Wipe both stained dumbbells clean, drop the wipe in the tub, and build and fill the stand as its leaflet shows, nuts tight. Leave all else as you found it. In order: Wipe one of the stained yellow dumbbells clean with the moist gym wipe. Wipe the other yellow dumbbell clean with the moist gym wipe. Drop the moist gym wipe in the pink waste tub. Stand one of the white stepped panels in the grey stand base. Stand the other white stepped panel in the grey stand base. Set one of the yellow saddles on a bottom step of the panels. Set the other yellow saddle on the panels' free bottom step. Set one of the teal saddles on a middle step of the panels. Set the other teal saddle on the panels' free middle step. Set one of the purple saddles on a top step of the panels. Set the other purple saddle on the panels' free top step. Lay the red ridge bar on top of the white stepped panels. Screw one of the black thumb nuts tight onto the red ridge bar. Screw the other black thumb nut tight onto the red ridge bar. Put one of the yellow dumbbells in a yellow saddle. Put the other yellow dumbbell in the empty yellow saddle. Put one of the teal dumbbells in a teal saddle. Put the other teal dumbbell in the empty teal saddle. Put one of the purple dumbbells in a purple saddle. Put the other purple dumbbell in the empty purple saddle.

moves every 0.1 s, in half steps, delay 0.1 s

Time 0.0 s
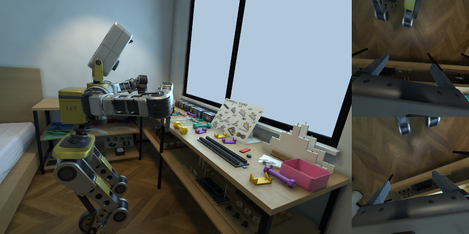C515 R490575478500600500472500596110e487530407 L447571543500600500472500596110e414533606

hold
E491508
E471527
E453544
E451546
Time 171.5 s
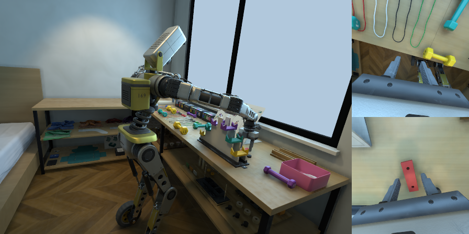C515 R622614512500600500561500421055e574535464 L503566627500600500548500412052e431504635

hold
hold
R500498500500500500460
R500498500500500500460
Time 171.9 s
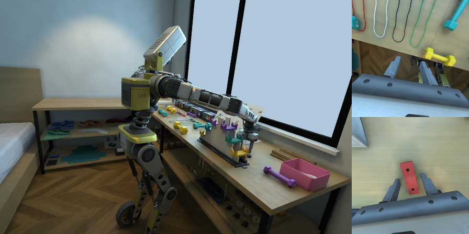C515 R622616512500600500561500421055e574536464 L503566627500600500548500412052e431504635

R500500500500500500466
hold
hold
hold
R499482502
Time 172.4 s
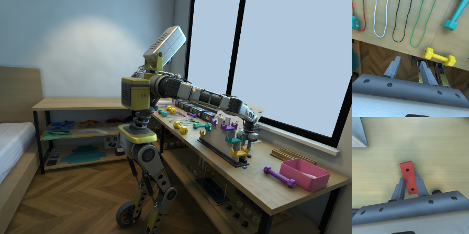C515 R622616512500600500561500421027e574536464 L503566627500600500548500412052e431504635

R497462500
R494438498500502500500
R484422498
R477410498500504500500
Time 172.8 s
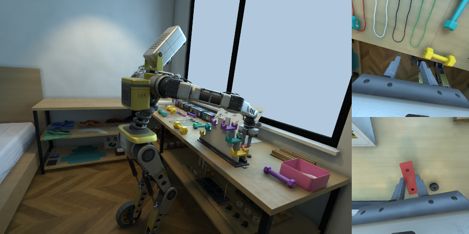C515 R620605512500600500561499421027e574532461 L503566627500600500548500412052e431504635

R471406496500506500500
R466404495502506501500
R466404495500504503500
R466404495499504502500
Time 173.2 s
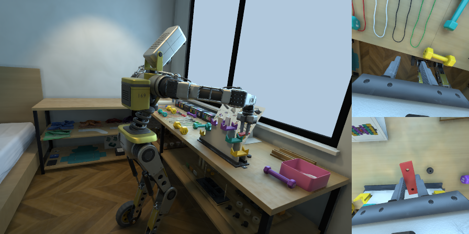C515 R614584511501600500558500418027e573524452 L503566627500600500548500412052e431504635

R466404495500506500500e493462480
R466404495500506500500
R464404495499506502500
R456412495499506502500
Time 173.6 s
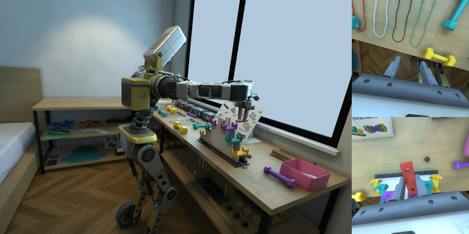C515 R606563510501600500555500416027e571516447 L502566627500600500548500412052e431504635

R448422494499508502500
R437442491500510500500
R428462489502510501500
R426482490500510503500
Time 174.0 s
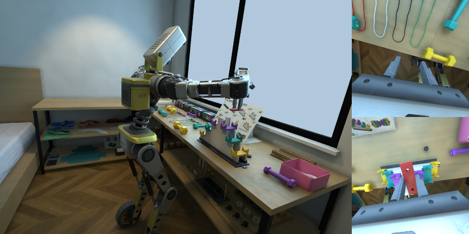C515 R593548508501600500549500413027e569511443 L503566627500600500548500412052e431504635

R430498491499510502500
R448516494499508502500
R466530495502506501500
R482536497
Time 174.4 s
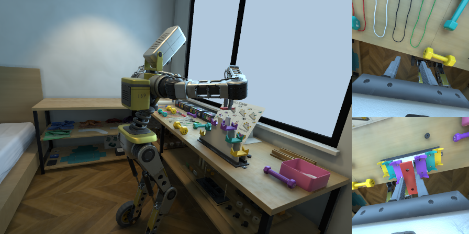C515 R580548506500600500543500410027e567512438 L502566627500600500548500412052e431504635

R493534500
R499522502
hold
hold
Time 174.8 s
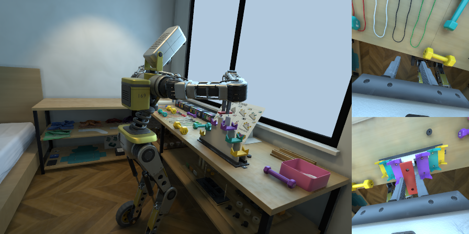C515 R578554506500600500542500409027e566514436 L503566627500600500548500412052e431504635

hold
R501508498
R502516497498502499500
R501518498
R500518500
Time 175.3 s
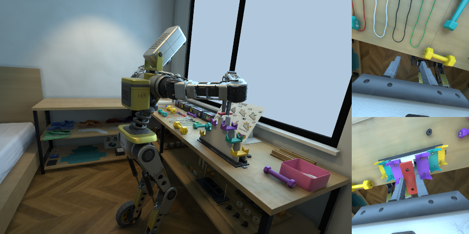C515 R579556506501600500542500409027e566514436 L503566627500600500548500412052e431504635

R500516500
R500514500
R500510500
Re498494496
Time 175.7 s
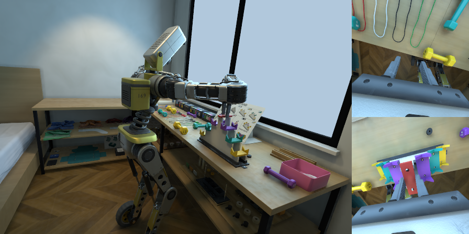C515 R579560506501600500541500409026e566515436 L503566627500600500548500412052e431504635

hold
hold
R500500500500500500511
hold
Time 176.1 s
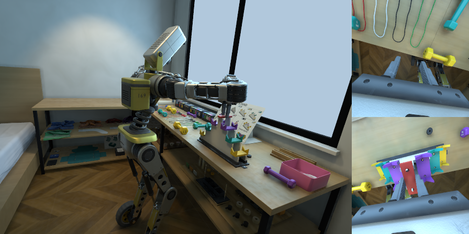C515 R579560506501600500541500409026e565515435 L502566627500600500548500412052e431504635

hold
hold
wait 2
R500482500
R503462500500498500503
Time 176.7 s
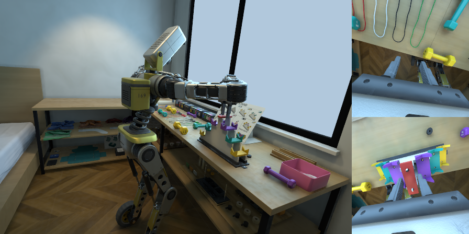C515 R579560506501600500541500409037e565515435 L503566627500600500548500412052e431504635

R510456497500494500500
R518462493499488502503
R531476488499478502500
R543490482500472500504
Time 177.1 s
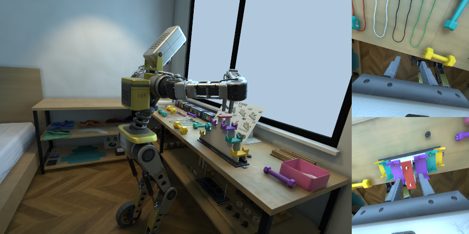C515 R581551505500600500546499411044e566513436 L502566627500600500548500412052e431504635

R551502478500466500500
R554508478500464500503
R555516479500464500500
R555522479500462500500
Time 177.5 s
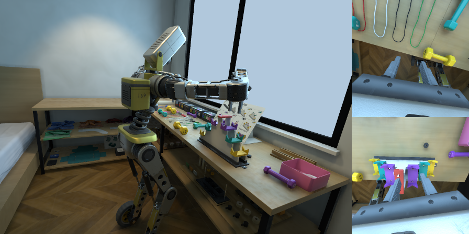C515 R591551500500600500566500425051e566513436 L503566627500600500548500412052e431504635

R554530478500462500500
R554540478500464500500
R550560480501466498500
R549578481500468497500
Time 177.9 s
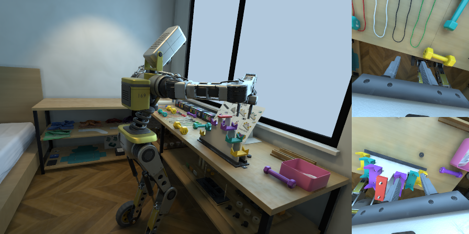C515 R604558496499600500584501446051e566516436 L502566627500600500548500412052e431504635

R543590482498472499500
R536596485500474500500e505518506
R532598487501476498500e506518509
R531598488501480498500e508522516
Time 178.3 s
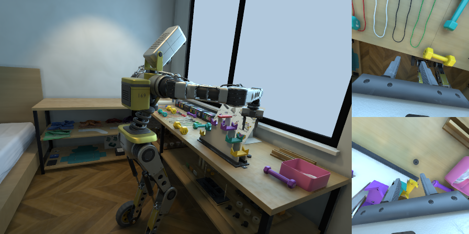C515 R613577492499600499594500467051e567520437 L503566627500600500548500412052e431504635

R524588491500484500500
R515574493500490500500
R507558498501494498500
R503542500
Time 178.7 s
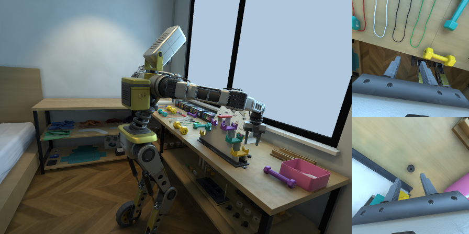C515 R619597489499600499598501479051e568525441 L503566627500600500548500412052e431504635

R500522500
hold
R500500500
hold
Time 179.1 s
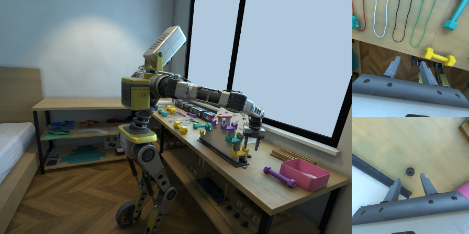C515 R619603489500600500598500480051e569527442 L502566627500600500548500412052e431504635

R500502500
R500512500500504500500
R500526503500506500500
R500542503500506500500
R500550500500506500500
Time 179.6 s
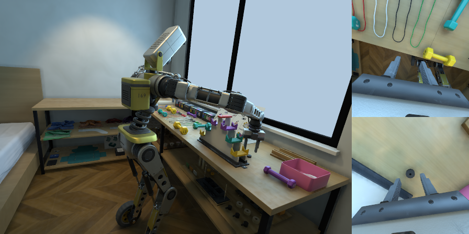C515 R619607490500600500597500477051e569528443 L502566627500600500548500412052e431504635

R500544500
R500530500
R500514500
hold
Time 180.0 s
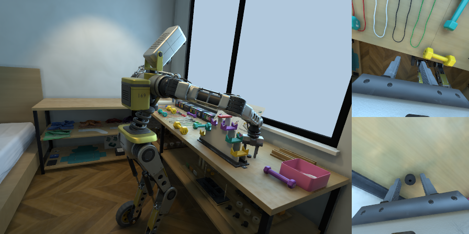C515 R619615489500600500597500475051e570532445 L503566627500600500548500412052e431504635

R500500500
R500500500500500500460
R500500500500500500460
R500500500500500500460
R500500500500500500474
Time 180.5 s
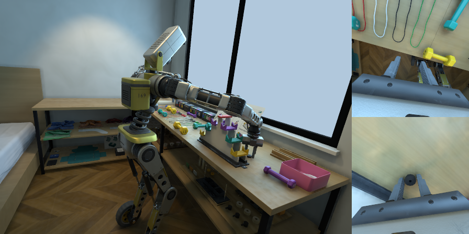C515 R619615490500600500597500475026e570532445 L503566627500600500548500412052e431504635

hold
hold
R500482500
R500460500
R500434500
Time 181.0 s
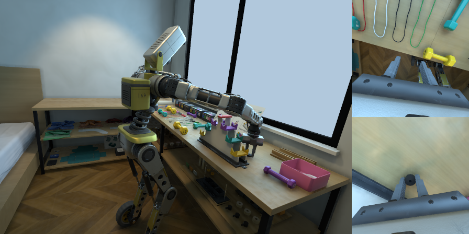C515 R619612490500600500597500475026e569531445 L503566627500600500548500412052e431504635

R500414500
R500402500
R499400502499498502500
R490406507499492502500
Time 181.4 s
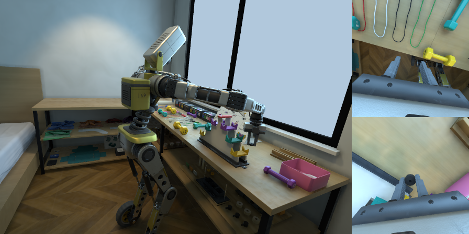C515 R619593490500600500597500475026e568525441 L503566627500600500548500412052e431504635

R479414512500484500500e496470489 Le500502500
R470422517500476500500
R462428521499470502500
R459430525499466502500
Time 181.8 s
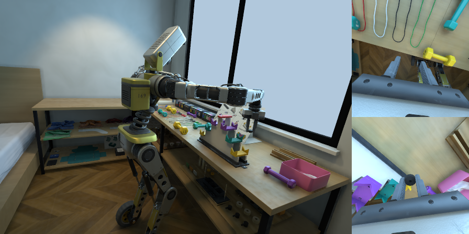C515 R614574493500600500599500489026e567519438 L502566627500600500548500412052e431504635

R458430526502464501500
R457434525502464501500
R457438525500464500500
R457446525499464502500
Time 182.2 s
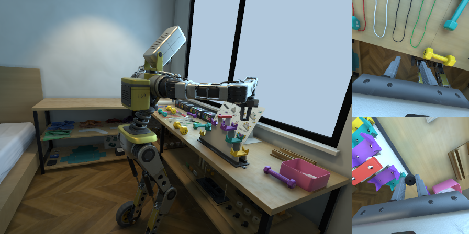C515 R604559498500600500599500517026e567516437 L503566627500600500548500412052e431504635

R457454525499464502500
R457462525500464500500
R457472525500466500500
R458482524499466502500
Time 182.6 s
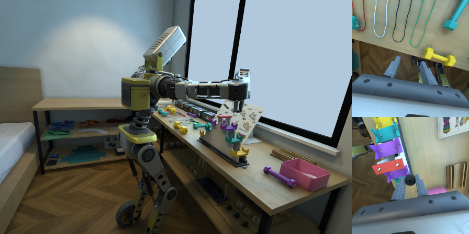C515 R594549504501600499590500543026e567513439 L503566627500600500548500412052e431504635

R462490521500468503500e502490507
R470504517502476501500
R478518513500482500500
R487530508500490500500
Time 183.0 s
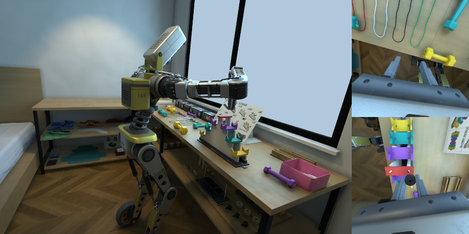C515 R587549508500600500579500562026e568511441 L502566627500600500548500412052e431504635

R496532502
R500520500
hold
hold
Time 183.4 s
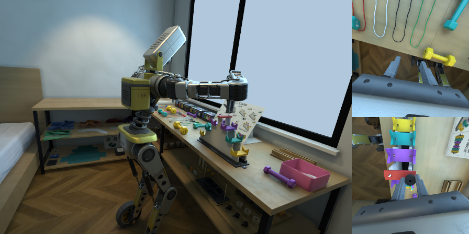C515 R586554509500600500577500564026e568513441 L503566627500600500548500412052e431504635

R500500500500498500500
hold
R500500500500500500500
R500502500
R498506499
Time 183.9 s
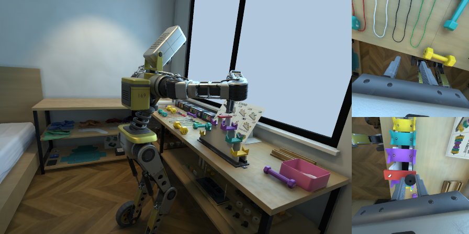C515 R586554509500600500576500565026e568513441 L503566627500600500548500412052e431504635

R498510499500502500500
R498512499
R500510500
R500504500
